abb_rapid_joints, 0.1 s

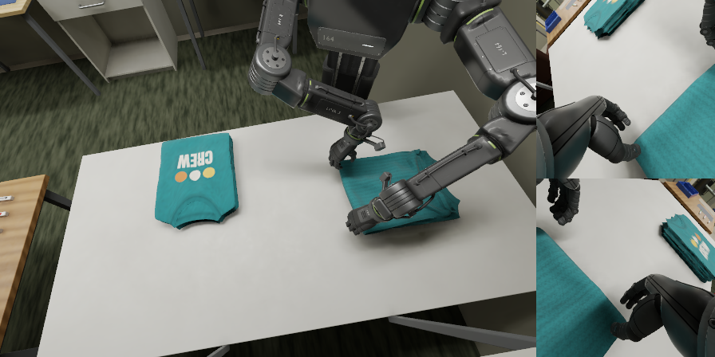R joints 83 -7 -115 95 70 -81 157, 364 109 79, -19 29 -94, 63 -69 -34, 31, tips 13 17 105, 18 61 105, 3 61 106, -11 62 103, -24 63 92. L joints 83 41 -110 81 95 -49 -22, 539 210 77, -19 30 -94, -48 80 35, 31, tips 13 -18 105, 18 -61 105, 3 -61 105, -10 -62 102, -23 -63 92. Torso joints 784. Base. Camera 829 86 815, -38 -24 -89, -40 92 -8
T_ROB_R: MoveAbsJ [83.5,-6.8,-115.0,95.5,70.5,-81.0,157.4], vmax, fine, tool0;
T_ROB_R: g_MoveTo 31.3;
T_ROB_R: Set_thumb [12.8,17.3,104.7];
T_ROB_R: Set_index [17.8,61.0,105.4];
T_ROB_R: Set_middle [3.5,61.3,105.6];
T_ROB_R: Set_ring [-10.7,61.8,102.5];
T_ROB_R: Set_little [-23.5,63.1,91.9];
T_ROB_L: MoveAbsJ [82.9,41.1,-110.0,81.1,95.0,-49.4,-21.6], vmax, fine, tool0;
T_ROB_L: g_MoveTo 30.7;
T_ROB_L: Set_thumb [12.6,-17.5,104.6];
T_ROB_L: Set_index [17.6,-60.9,104.9];
T_ROB_L: Set_middle [3.4,-60.8,104.9];
T_ROB_L: Set_ring [-10.5,-61.6,102.4];
T_ROB_L: Set_little [-23.5,-62.8,91.6];
Set_torso [783.9];
Set_base [0.0,0.0,0.0];

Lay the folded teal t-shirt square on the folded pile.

T_ROB_R: MoveAbsJ [81.0,-6.0,-114.7,91.7,73.6,-80.9,160.6], vmax, fine, tool0;
T_ROB_R: g_MoveTo 31.5;
T_ROB_R: Set_thumb [12.6,17.5,104.7];
T_ROB_R: Set_index [17.8,60.9,105.5];
T_ROB_R: Set_middle [3.4,61.2,105.6];
T_ROB_R: Set_ring [-10.8,62.5,102.5];
T_ROB_R: Set_little [-23.4,63.8,91.9];
T_ROB_L: MoveAbsJ [82.0,39.6,-111.2,80.1,93.1,-48.6,-19.0], vmax, fine, tool0;
T_ROB_L: g_MoveTo 31.0;
T_ROB_L: Set_thumb [12.8,-16.9,103.9];
T_ROB_L: Set_middle [3.4,-60.8,105.0];
T_ROB_L: Set_ring [-10.5,-62.4,102.5];
T_ROB_L: Set_little [-23.4,-62.6,91.6];
Set_torso [785.0];
